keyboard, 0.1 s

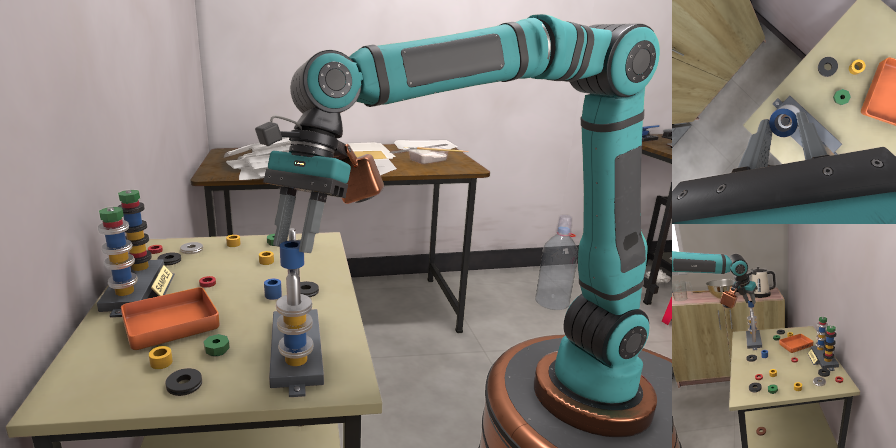R -61 275 660, -20 91 -35, -87 0 50, 33. Camera 489, 0 35 94, 100 1 0

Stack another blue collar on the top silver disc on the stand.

> f10 w1 x10
